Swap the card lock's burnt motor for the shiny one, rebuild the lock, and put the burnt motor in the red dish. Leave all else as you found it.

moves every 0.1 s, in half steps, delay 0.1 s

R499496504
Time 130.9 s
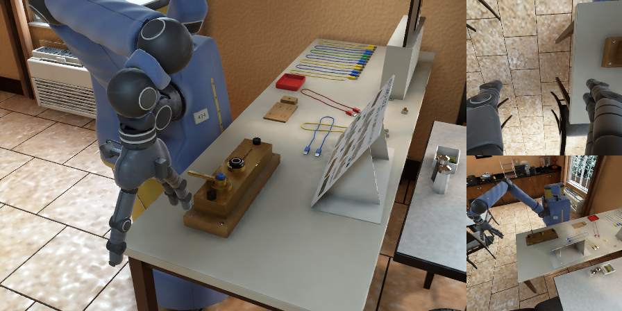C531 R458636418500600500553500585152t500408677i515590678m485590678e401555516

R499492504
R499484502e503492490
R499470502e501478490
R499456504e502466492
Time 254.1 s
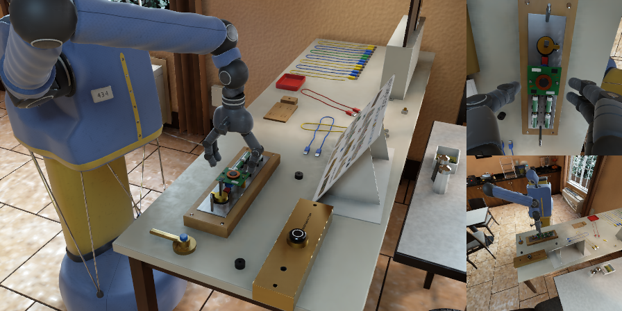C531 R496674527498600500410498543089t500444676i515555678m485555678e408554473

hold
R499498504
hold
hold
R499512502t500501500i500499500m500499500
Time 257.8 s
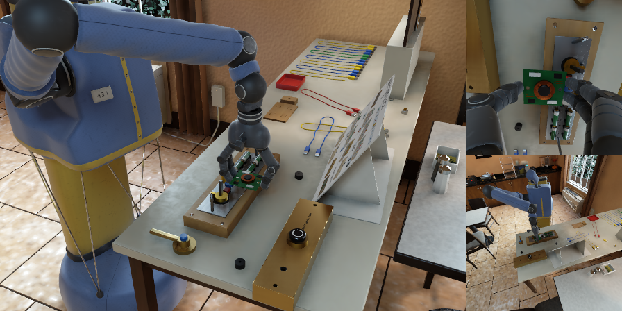C531 R507675508498600502410497543075t500450677i515548678m485548678e410558471

R556498406e527512508
R557498409e532512512
R557498409e537516515
R555498408
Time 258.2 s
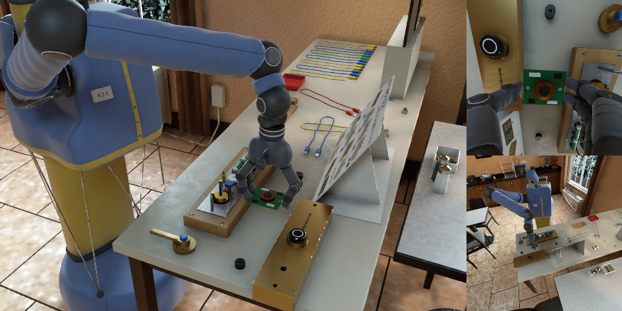C531 R518675490498600502410497543075t500450677i515548678m485548678e415560473

R555498410
R550500419
R536510442
R523516465
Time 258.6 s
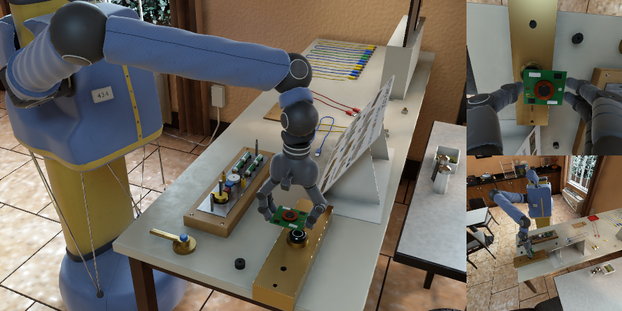C531 R531675468498600502410497543075t500450677i515548678m485548678e424564477

R510512486
hold
hold
hold
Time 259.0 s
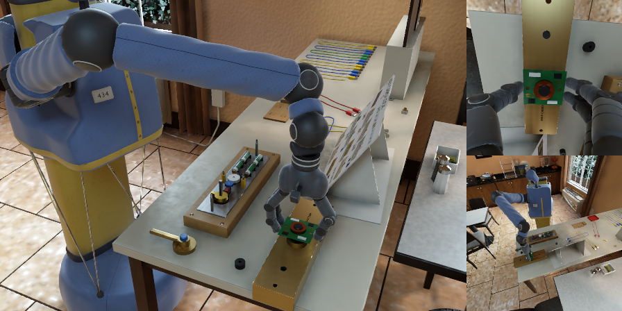C531 R534678463498600502410498543075t500450677i515548678m485548678e427567477

R501504504
R501512504
R501512502
R499506502
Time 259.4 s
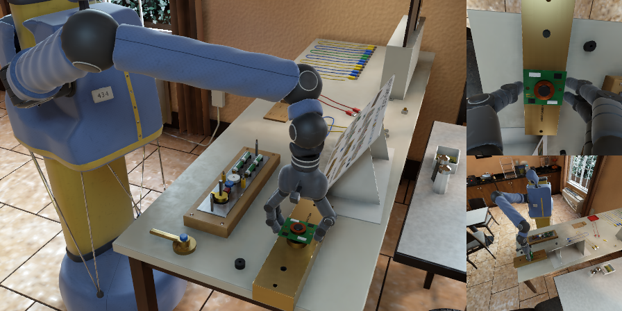C531 R534679463498600501410498543075t500450677i515548678m485548678e428568477

R499502504
hold
hold
R499496502
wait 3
R499496504
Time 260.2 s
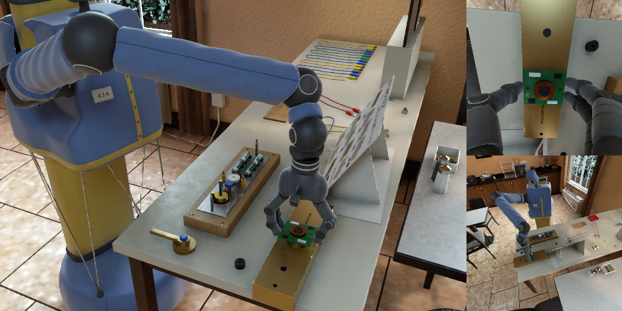C531 R534680463498600501410498543075t500450677i515548678m485548678e428569477

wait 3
Rt500501500i500499500m500499500
Rt500501500i500499500m500499500
Rt500498500i500502500m500502500
Rt500497500i500503500m500503500
Rt500496500i500505500m500505500
Rt500496500
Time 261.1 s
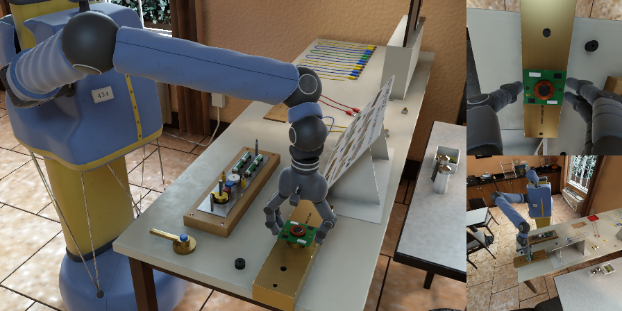C531 R534680463498600501410498543079t500448677i515550678m485550678e428568477

hold
Rt500499500
R499488502t500509500i500491500m500491500
R499470502t500512500i500488500m500488500
R499452504499494502500t500512500i500488500m500488500
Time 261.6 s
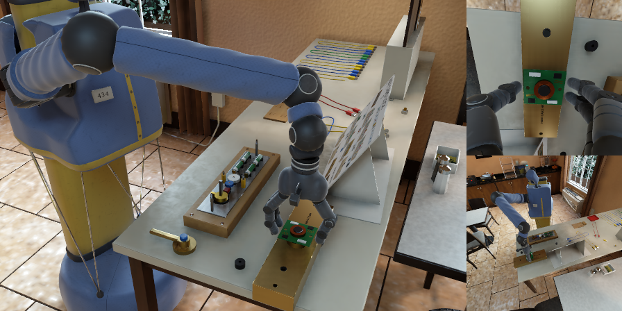C531 R534680463498600501410498543085t500445677i515553678m485553678e427568477

R498438506494486506500t500512500i500488500m500488500e522462544
R488440526488476511500t500512500i500488500m500488500e522450557
R474452559482468511500t500512500i500488500m500488500e510442555
R455474585479464513500t500503499i500497499m500497499e498442549
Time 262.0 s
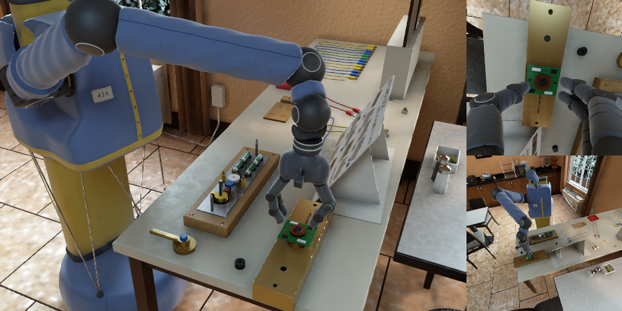C531 R533668465495600497406496534051t500463677i515536678m485536678e429559484

R448488597479462513500t500503500i500498500m500497500e495444544
R445494598480464511500t500503500i500498500m500498500e494450542
R447498599481466509500t500506499i500495499m500495499e495454543
R445500598479466508500t500501500i500499500m500499500
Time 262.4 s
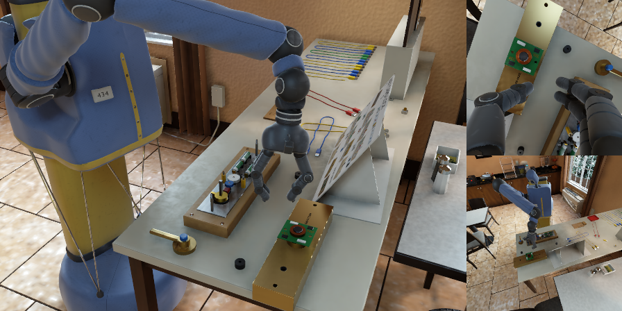C531 R522665484491597479401492508039t500469677i515531678m485530678e426546494

R444498600479466506500i500499500m500499500
R444498600480466504500
R444498600480464504500
R444498600480464502500e504460564
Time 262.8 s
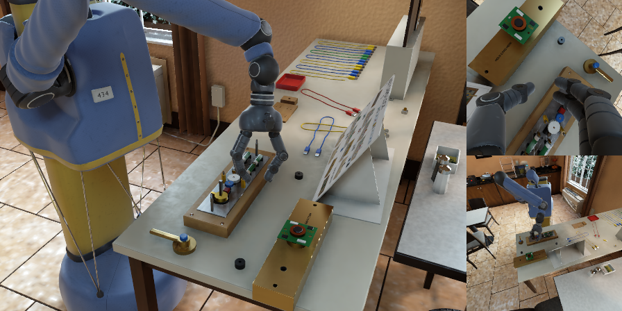C531 R510665504495592461402488484035t500471676i515528678m485528678e424535504

R444498600479466502500
R451514585479466500500
R465544560480466498500
R480560532484472497500
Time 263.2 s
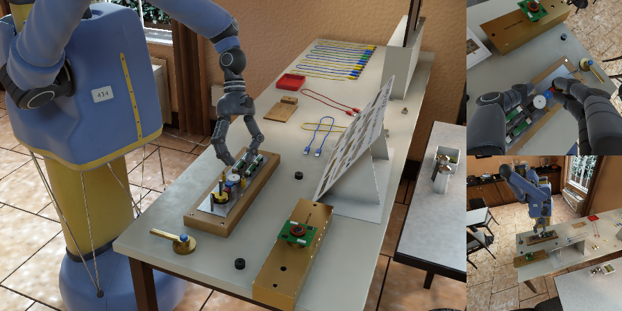C531 R499666524507584447410483461035t500470677i515528678m485528678e425527518

R492556512492484500500e539524516
R499534504
R499512502
hold
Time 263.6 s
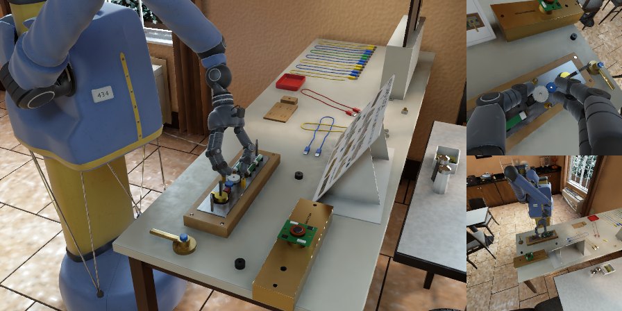C531 R497678528515580442416480450035t500470677i515528678m485528678e433531523

R499498504
hold
hold
hold
R501498502
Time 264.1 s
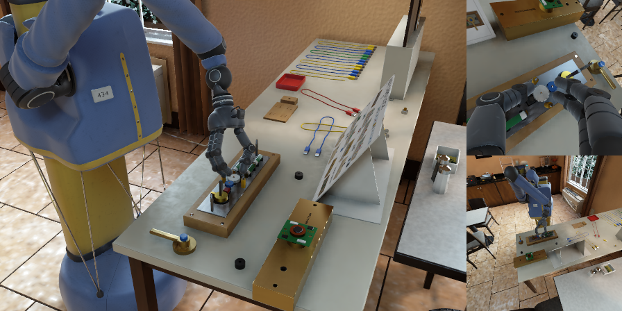C531 R497678528515580442416480450035t500470677i515528678m485528678e433531523

hold
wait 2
R499512502
R501524504
R501526504
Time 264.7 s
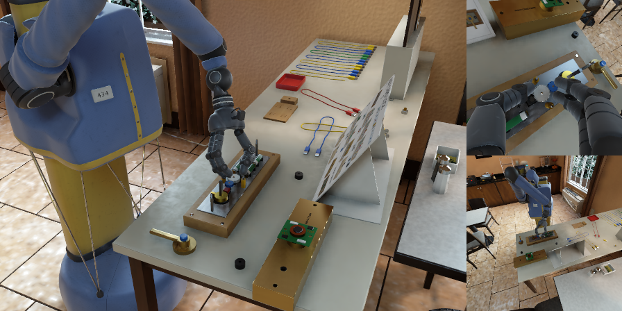C531 R497680528515580442416480450035t500470677i515528678m485528678e434532523

R501516502
R499508502
hold
hold
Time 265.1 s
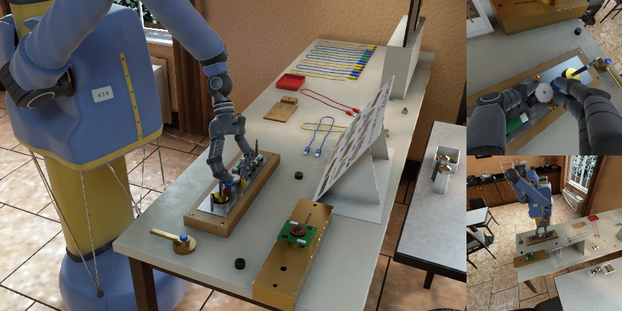C531 R497684528515580442416480450035t500470677i515528678m485528678e437535523

Rt500504500i500497500m500496500
Rt500505500i500496500
Rt500505500i500496500m500496500
Rt500500501i500496500m500499500
Rt500499500i500496500m500501500
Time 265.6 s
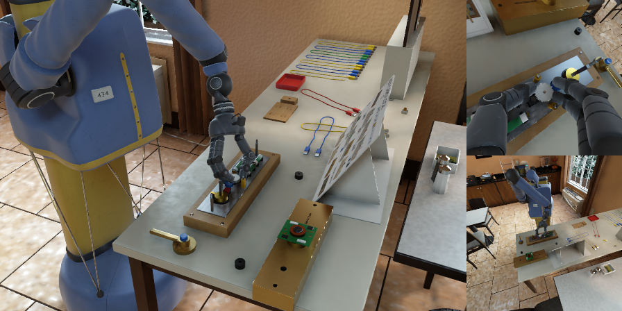C531 R497684528515580442416480450029t500474677i515525678m485525678e437535523

Ri500496501
Ri500496500
Ri500495500m500499500
Ri500495500
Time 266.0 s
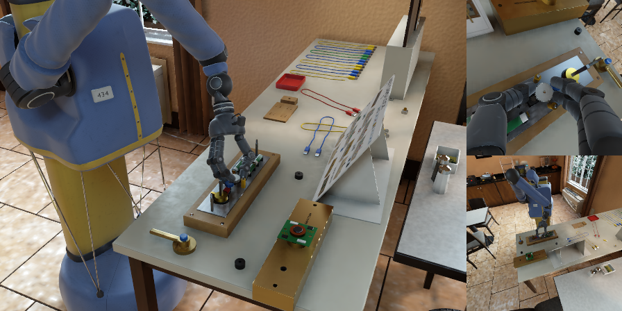C531 R497684528515580442416480450028t500473677i515520678m485526678e437535523

Ri500495500
Ri500495500
Ri500495500
Ri500495500
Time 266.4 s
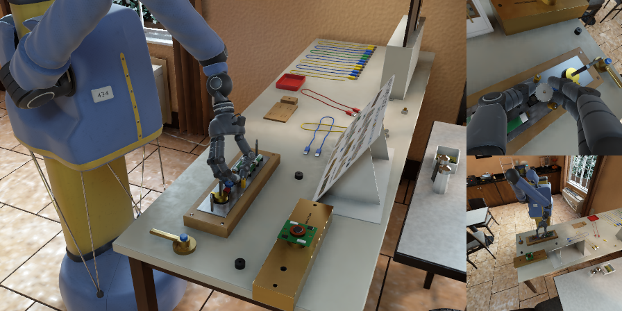C531 R497684528515580442416480450024t500473677i515514678m485526678e437535523

Ri500495500
Ri500495500
Rt500504499i500499499m500497499
Rt500507498i500497498m500494499
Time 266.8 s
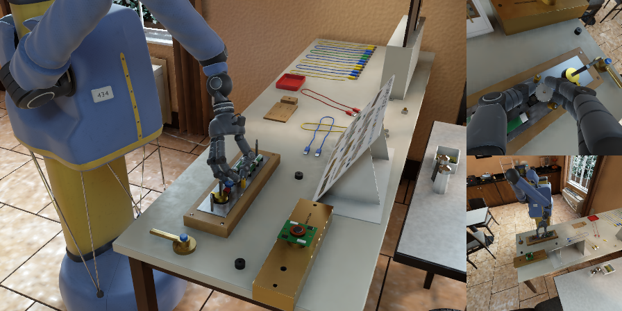C531 R497684528515580442416480450021t500473677i515508678m485526678e437535523

Rt500507498
hold
hold
Rm500494498
